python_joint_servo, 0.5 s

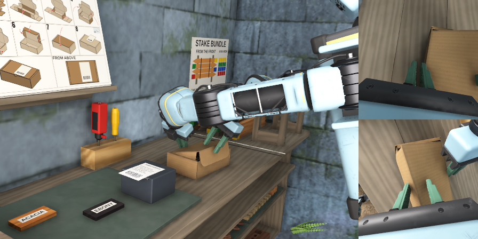R joints 96 18 -92 100 52 -73 1, 513 15 96, 40 19 -90, 92 -11 39, 39. L joints 93 10 -84 47 103 -57 -68, 642 6 67, 9 -56 -82, -99 4 -14, 11. Torso joints 456. Base. Camera -92 1075 466, 56 -79 -23, -81 -59 6
right.servo_j([1.673, 0.310, -1.604, 1.740, 0.913, -1.266, 0.015])
right.gripper.move(0.039)
left.servo_j([1.620, 0.180, -1.465, 0.821, 1.805, -0.994, -1.192])
left.gripper.move(0.011)
torso.move(0.456)
base.move(0.000, 0.000, 0.000)

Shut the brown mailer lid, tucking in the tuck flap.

right.servo_j([1.710, 0.322, -1.582, 1.752, 0.909, -1.272, -0.016])
right.gripper.move(0.038)
left.servo_j([1.619, 0.178, -1.465, 0.821, 1.808, -1.000, -1.192])
left.gripper.move(0.012)
